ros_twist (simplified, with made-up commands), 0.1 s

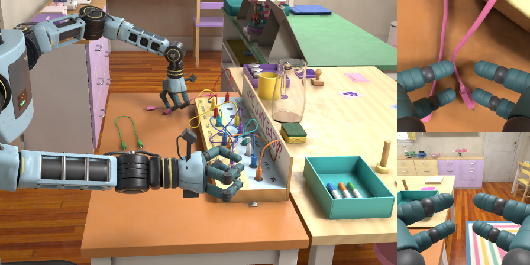R 643 -458 226, 100 0 0, 0 -100 1, 19, tips 19 -18 109, 19 18 109, -19 18 109, -19 -18 109. L 547 394 3, 0 0 -100, 48 -88 0, 19, tips 19 18 109, 19 -17 109, -19 -17 109, -19 18 109. Base. Camera 461 -1283 696, 9 90 -42, 100 -9 2

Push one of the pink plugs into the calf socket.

right_twist: {linear: {x: 0.000, y: 0.000, z: 0.000}, angular: {x: 0.00, y: 0.00, z: 0.00}}
right_gripper: {position: 0.019}
right_thumb: {thumb_x: 0.000, thumb_y: 0.000, thumb_z: 0.000}
right_index: {index_x: 0.000, index_y: 0.000, index_z: 0.000}
right_middle: {middle_x: 0.000, middle_y: 0.000, middle_z: 0.000}
right_ring: {ring_x: 0.000, ring_y: 0.000, ring_z: 0.000}
left_twist: {linear: {x: -0.010, y: 0.000, z: 0.012}, angular: {x: 0.00, y: 0.00, z: 0.39}}
left_gripper: {position: 0.019}
left_thumb: {thumb_x: 0.000, thumb_y: 0.000, thumb_z: 0.000}
left_index: {index_x: 0.000, index_y: 0.000, index_z: 0.000}
left_middle: {middle_x: 0.000, middle_y: 0.000, middle_z: 0.000}
left_ring: {ring_x: 0.000, ring_y: 0.000, ring_z: 0.000}
cmd_vel: {linear: {x: 0.000, y: 0.000}, angular: {z: 0.00}}
